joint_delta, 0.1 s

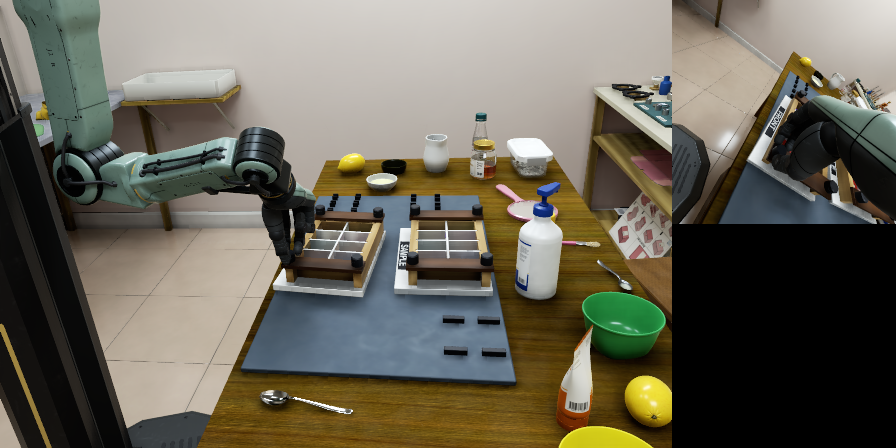R joints 32 -12 117 38 -106 -87, 360 -32 91, 1 0 -100, 41 91 0, 17, tips 20 39 148, 32 74 150, 8 75 150, -13 51 67. Torso joints 714. Base. Camera 306 -961 577, 14 89 -43, 98 -19 -7

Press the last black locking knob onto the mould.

R500502510502491508519t499488500i499512500m500510500r500498506 B500500500
